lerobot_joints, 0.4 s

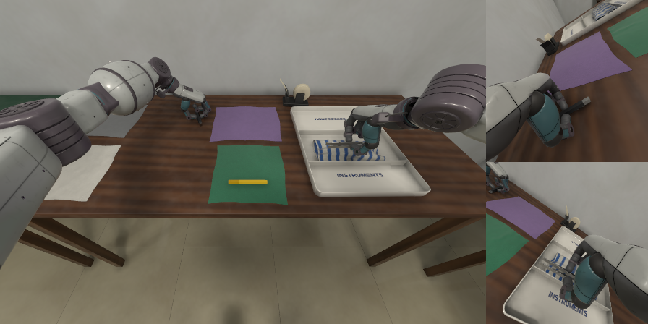R joints 102 78 -71 130 56 -68 56, 636 -321 939, 2 1 -100, 100 2 2, 4, tips 24 40 133, 27 73 136, 8 55 80. L joints 108 27 -82 40 117 -64 -68, 970 210 799, 1 -3 -100, -33 94 -3, 2, tips 24 -41 133, 27 -72 135, 9 -54 87. Torso joints 375. Base. Head 0 49. Camera 232 0 1322, 66 0 -75, 0 -100 0
{"right_j1.pos": 101.5, "right_j2.pos": 77.6, "right_j3.pos": -70.9, "right_j4.pos": 130.2, "right_j5.pos": 55.8, "right_j6.pos": -68.5, "right_j7.pos": 56.1, "right_grip.pos": 3, "right_thumb_x.pos": 24.4, "right_thumb_y.pos": 39.9, "right_thumb_z.pos": 133.4, "right_index_x.pos": 27.1, "right_index_y.pos": 72.7, "right_index_z.pos": 135.6, "right_middle_x.pos": 8.4, "right_middle_y.pos": 55.4, "right_middle_z.pos": 80.5, "left_j1.pos": 108.4, "left_j2.pos": 26.7, "left_j3.pos": -81.9, "left_j4.pos": 39.7, "left_j5.pos": 116.9, "left_j6.pos": -64.3, "left_j7.pos": -68.3, "left_grip.pos": 2, "left_thumb_x.pos": 24.0, "left_thumb_y.pos": -40.5, "left_thumb_z.pos": 133.0, "left_index_x.pos": 27.0, "left_index_y.pos": -71.7, "left_index_z.pos": 135.0, "left_middle_x.pos": 8.7, "left_middle_y.pos": -54.0, "left_middle_z.pos": 86.9, "t1.pos": 375.3, "forward.pos": 0.0, "left.pos": 0.0, "turn_left.pos": 0.0, "pan.pos": 0.1, "tilt.pos": 48.6}

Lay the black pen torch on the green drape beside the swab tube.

{"right_j1.pos": 101.6, "right_j2.pos": 77.6, "right_j3.pos": -70.8, "right_j4.pos": 130.2, "right_j5.pos": 55.9, "right_j6.pos": -68.6, "right_j7.pos": 56.1, "right_grip.pos": 0, "right_thumb_x.pos": 25.8, "right_thumb_y.pos": 43.9, "right_thumb_z.pos": 132.4, "right_index_x.pos": 27.7, "right_index_y.pos": 68.8, "right_index_z.pos": 133.8, "right_middle_x.pos": 8.4, "right_middle_y.pos": 55.4, "right_middle_z.pos": 80.4, "left_j1.pos": 109.2, "left_j2.pos": 27.0, "left_j3.pos": -83.5, "left_j4.pos": 40.3, "left_j5.pos": 118.2, "left_j6.pos": -63.9, "left_j7.pos": -68.2, "left_grip.pos": 0, "left_thumb_x.pos": 24.2, "left_thumb_y.pos": -43.7, "left_thumb_z.pos": 132.0, "left_index_x.pos": 27.1, "left_index_y.pos": -68.9, "left_index_z.pos": 134.1, "left_middle_x.pos": 8.8, "left_middle_y.pos": -54.9, "left_middle_z.pos": 81.6, "t1.pos": 374.3, "forward.pos": 0.1, "left.pos": -0.2, "turn_left.pos": 0.0, "pan.pos": 0.2, "tilt.pos": 48.6}
